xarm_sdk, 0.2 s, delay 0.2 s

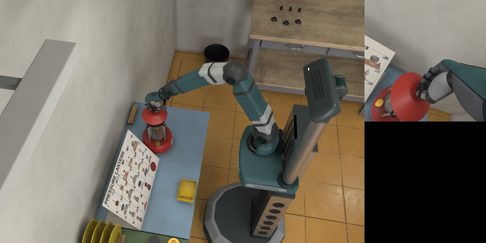R 611 -148 322, 0 2 -100, 95 -31 0, 20, tips 16 29 124, 21 63 125, 4 64 125. Base. Camera 281 920 1763, 10 -57 -81, -99 -16 0
arm.set_servo_cartesian([611.1, -148.4, 322.4, -180.0, -0.9, 72.0])
arm.set_gripper_position(176)
arm.move_thumb(15.6, 28.7, 123.9)
arm.move_index(21.0, 62.8, 124.9)
arm.move_middle(3.5, 64.3, 124.8)
base.move(0.0, 0.0, 0.0)

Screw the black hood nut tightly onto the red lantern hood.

arm.set_servo_cartesian([610.7, -150.6, 323.2, -179.8, -3.5, 68.1])
arm.set_gripper_position(44)
arm.move_thumb(20.0, 50.7, 116.7)
arm.move_index(20.1, 50.6, 120.7)
arm.move_middle(4.3, 56.2, 122.7)
base.move(0.1, 0.0, 0.0)
